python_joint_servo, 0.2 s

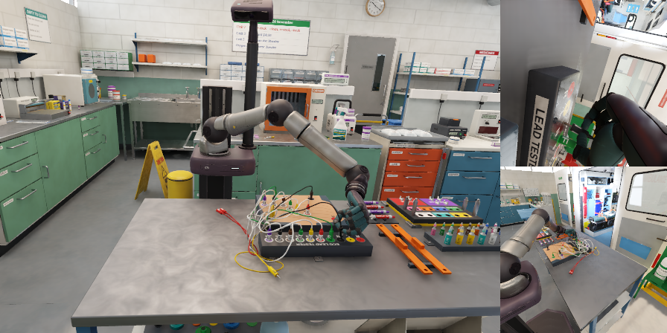R joints -46 71 15 52 91 -73 -135, 620 386 71, 37 -80 -47, 90 43 -2, 1, tips 19 34 107, 19 54 109, 6 45 62, -10 43 56, -22 42 50. Torso joints 699. Base. Camera 1384 43 506, -95 9 -30, 7 100 5
arm.servo_j([-0.800, 1.234, 0.257, 0.913, 1.586, -1.279, -2.363])
arm.gripper.move(0.001)
arm.move_thumb(0.019, 0.034, 0.107)
arm.move_index(0.019, 0.054, 0.109)
arm.move_middle(0.006, 0.045, 0.062)
arm.move_ring(-0.010, 0.043, 0.056)
arm.move_little(-0.022, 0.042, 0.050)
torso.move(0.699)
base.move(0.000, 0.000, 0.000)

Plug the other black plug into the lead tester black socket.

arm.servo_j([-0.793, 1.234, 0.265, 0.901, 1.596, -1.281, -2.396])
arm.gripper.move(0.000)
arm.move_thumb(0.020, 0.046, 0.101)
arm.move_index(0.021, 0.044, 0.102)
arm.move_ring(-0.010, 0.042, 0.056)
arm.move_little(-0.022, 0.041, 0.051)
